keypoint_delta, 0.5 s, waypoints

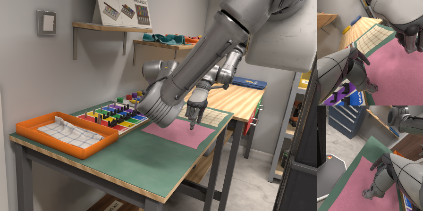R 199 381 1039, 0 100 0, -50 0 -87, 47, tips 12 8 133, 16 94 136, 7 47 80, -11 43 71. L 67 381 1116, 0 100 0, -50 0 -86, 47, tips 12 -8 134, 16 -94 135, 7 -47 80, -11 -43 71. Base. Camera 434, 3 29 96, 99 -11 0

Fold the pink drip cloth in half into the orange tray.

R500538501499500495502500503t500501500i500499500m500499499r500500499 L501536502497499497503499504t500500500i500500500m500500499r500500500 B500500500
